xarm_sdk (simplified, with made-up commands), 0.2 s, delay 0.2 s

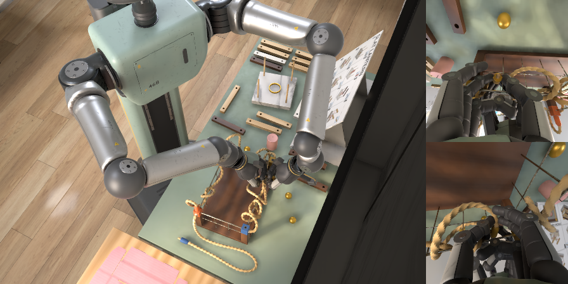R 451 125 83, 17 48 -86, -71 66 23, 4, tips 0 -12 146, 23 1 142, 0 9 146, -23 -21 97. L 482 144 91, -41 -20 -89, 49 -87 -3, 11, tips 0 16 146, 23 -25 146, 0 -13 147, -23 22 97. Base. Camera 990 -337 1442, -46 25 -85, 56 83 -6
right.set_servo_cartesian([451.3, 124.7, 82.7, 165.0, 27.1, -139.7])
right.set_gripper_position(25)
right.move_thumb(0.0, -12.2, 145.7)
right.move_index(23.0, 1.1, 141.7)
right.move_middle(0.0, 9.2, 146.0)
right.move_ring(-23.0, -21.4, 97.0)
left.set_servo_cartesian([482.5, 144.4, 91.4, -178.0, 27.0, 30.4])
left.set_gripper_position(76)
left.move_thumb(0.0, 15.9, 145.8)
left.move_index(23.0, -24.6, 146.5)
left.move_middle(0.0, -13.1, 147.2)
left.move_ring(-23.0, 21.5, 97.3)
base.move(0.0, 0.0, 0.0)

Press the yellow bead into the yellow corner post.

right.set_servo_cartesian([451.4, 124.9, 82.8, 165.0, 27.1, -139.7])
right.set_gripper_position(154)
right.move_thumb(0.0, -21.2, 144.7)
right.move_index(23.0, 21.6, 147.0)
right.move_middle(0.0, 19.2, 146.0)
right.move_ring(-23.0, -21.5, 97.6)
left.set_servo_cartesian([482.3, 144.3, 91.3, -178.0, 27.0, 30.4])
left.set_gripper_position(0)
left.move_thumb(0.0, 8.9, 142.9)
left.move_index(23.0, -24.2, 146.4)
left.move_middle(0.0, -4.7, 144.3)
left.move_ring(-23.0, 21.6, 98.3)
base.move(0.1, -0.1, 0.0)
